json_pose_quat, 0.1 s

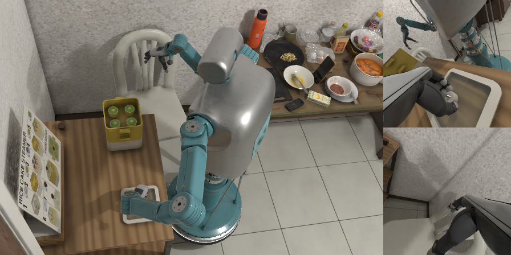R 480 -200 132, 0 0 -100, 100 0 0, 96, tips 15 -12 123, 21 106 124, 4 106 125. L 177 423 31, 0 -1 -100, -28 96 0, 27, tips 16 -24 124, 24 -66 125, 6 -66 125. Base. Camera -186 1049 1624, 18 -55 -81, -88 -46 12
{"right": {"position": [0.480, -0.200, 0.132], "rotation": [0.000, 0.707, 0.707, 0.000], "gripper": 0.096, "thumb": [0.015, -0.012, 0.123], "index": [0.021, 0.106, 0.124], "middle": [0.004, 0.106, 0.125]}, "left": {"position": [0.177, 0.423, 0.031], "rotation": [0.003, 0.140, -0.990, 0.002], "gripper": 0.027, "thumb": [0.016, -0.024, 0.124], "index": [0.024, -0.066, 0.125], "middle": [0.006, -0.066, 0.125]}, "base": [0.000, 0.000, 0.000]}

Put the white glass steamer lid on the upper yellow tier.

{"right": {"position": [0.480, -0.201, 0.132]}, "left": {"position": [0.177, 0.423, 0.032], "rotation": [0.002, 0.140, -0.990, 0.002], "gripper": 0.022, "thumb": [0.016, -0.023, 0.124], "index": [0.024, -0.060, 0.125], "middle": [0.006, -0.060, 0.125]}}
